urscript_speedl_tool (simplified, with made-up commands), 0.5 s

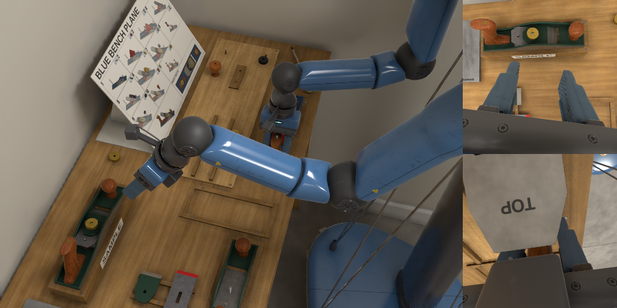R 115 1212 931, -7 97 -25, 96 0 -27, 41. L -201 1016 690, -57 82 8, 43 21 88, 50. Base. Camera 1269, 0 80 60, 100 0 0

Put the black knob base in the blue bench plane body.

right: speedl(in_tool([0.021, -0.029, -0.169, 0.20, -0.03, -0.03]), a=5)
right: rq_move(134)
left: speedl(in_tool([0.000, 0.000, 0.000, 0.00, 0.00, 0.00]), a=5)
left: rq_move(120)
set_base([0.000, 0.000, 0.000])
